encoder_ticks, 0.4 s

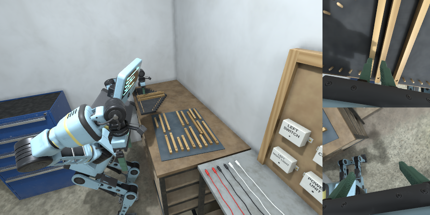R joints 66 138 1 110 144 -105 15, 271 -419 284, 0 0 -100, 0 -100 0, 110. L joints 107 118 -61 101 101 -100 -3, 253 659 67, 0 0 -100, 18 -98 0, 21. Torso joints 273. Base. Camera 429 -890 759, -1 87 -50, 100 -4 -8
2797,3617,2059,3303,3685,852,2215,110,3265,3385,1351,3195,3193,908,2010,21,273,0,0,2048

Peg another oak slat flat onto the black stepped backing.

2796,3617,2058,3304,3685,853,2216,110,3241,3365,1413,3356,3236,911,2013,21,274,0,0,2048
